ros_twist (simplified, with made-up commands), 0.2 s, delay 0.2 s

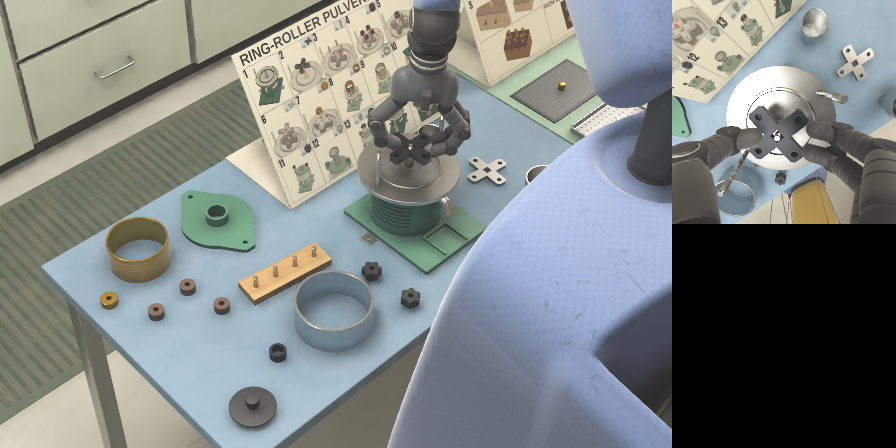R 713 -328 165, 4 3 -100, -60 -80 -4, 49, tips 0 -37 162, 15 35 160, -15 34 160. Base. Camera -312 582 1360, 57 -41 -71, -58 -82 1

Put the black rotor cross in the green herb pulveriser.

twist: {linear: {x: 0.001, y: -0.002, z: -0.014}, angular: {x: 0.00, y: 0.00, z: 0.00}}
gripper: {position: 0.034}
thumb: {thumb_x: 0.000, thumb_y: 0.000, thumb_z: 0.000}
index: {index_x: 0.000, index_y: 0.000, index_z: 0.000}
middle: {middle_x: 0.000, middle_y: 0.000, middle_z: 0.000}
cmd_vel: {linear: {x: 0.000, y: 0.000}, angular: {z: 0.00}}
